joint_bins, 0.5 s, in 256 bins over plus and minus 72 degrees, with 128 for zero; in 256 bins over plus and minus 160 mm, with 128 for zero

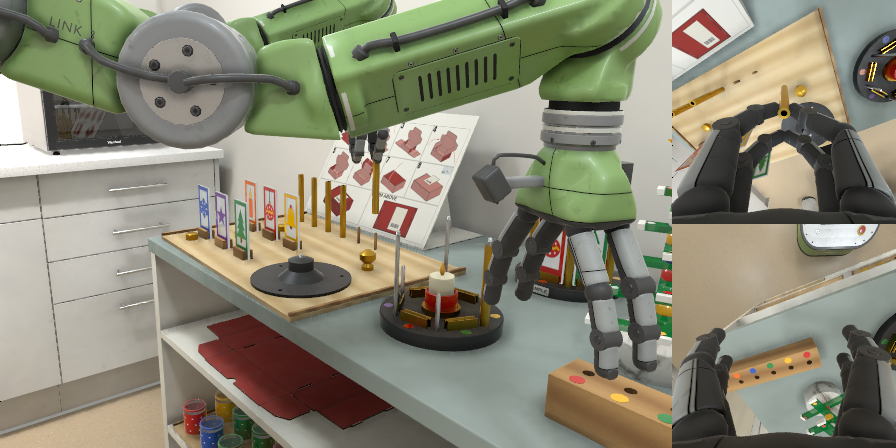R joints 18 -15 74 47 129 136 20, 484 -331 147, 0 0 -100, 0 100 0, 126, tips 18 -74 147, 18 74 147, -18 74 147, -18 -74 147. L joints 7 -3 82 30 53 -139 126, 543 258 209, 0 1 -100, -17 -99 -1, 6, tips 18 11 146, 18 -11 146, -18 -4 146, -18 6 146. Torso joints 816. Base. Camera 145 -712 353, 32 91 -25, 94 -33 1

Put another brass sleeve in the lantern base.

128 128 128 128 128 128 128 255 128 128 128 128 128 128 128 128 128 128 128 128 101 119 141 123 129 127 136 0 128 128 128 128 128 128 128 128 128 128 128 128 128 128 128 128
